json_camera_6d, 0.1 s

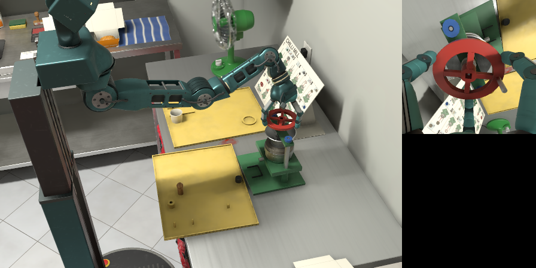R 292 -59 1743, 4 77 64, -78 -38 50, 113, tips 0 -66 153, 55 32 153, -56 32 152. Base. Camera 1356, -4 -76 -64
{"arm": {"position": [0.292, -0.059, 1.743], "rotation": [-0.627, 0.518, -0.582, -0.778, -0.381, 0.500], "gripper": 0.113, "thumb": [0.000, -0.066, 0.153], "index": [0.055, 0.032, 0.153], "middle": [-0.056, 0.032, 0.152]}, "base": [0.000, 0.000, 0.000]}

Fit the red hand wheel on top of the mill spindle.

{"arm": {"position": [0.293, -0.057, 1.743], "rotation": [-0.627, 0.519, -0.581, -0.778, -0.380, 0.501], "gripper": 0.098, "thumb": [0.000, -0.055, 0.153], "index": [0.038, 0.024, 0.153], "middle": [-0.040, 0.023, 0.152]}, "base": [0.000, 0.000, 0.000]}
